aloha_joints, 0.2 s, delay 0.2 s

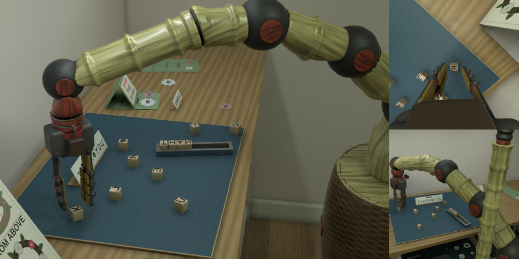R joints -24 49 10 49 0 72 -107, 760 321 63, 0 1 -100, 75 66 1, 42. Torso joints 120. Base. Camera 331 1352 811, 14 -87 -47, -99 -16 1
[-0.412, 0.856, 0.169, 0.847, 0.006, 1.258, -1.876, 0.32, 0.120, 0.000, 0.000, 0.000]

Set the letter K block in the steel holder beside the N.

[-0.415, 0.856, 0.188, 0.864, -0.001, 1.216, -1.870, 0.28, 0.120, 0.000, 0.000, 0.000]
